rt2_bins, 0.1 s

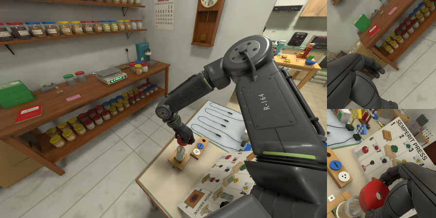R 395 -232 220, 0 1 -100, -69 -72 0, 50, tips 12 6 105, 20 69 105, 5 68 105, -9 35 47, -18 35 43. L 365 481 318, 0 0 -100, -91 -41 0, 56, tips 13 -5 105, 20 -73 105, 5 -74 105, -8 -34 55, -18 -33 50. Base. Camera 132 -28 685, 72 -27 -65, -35 -94 0

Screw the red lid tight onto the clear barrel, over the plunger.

0 128 128 124 127 127 128 141 128 128 128 128 128 128 128 128 128 128 128 128 128 128 128 128 128 128 128 128 128 77 128 128 128 128 128 128 128 128 128 128 128 128 128 128 128 128 128 128
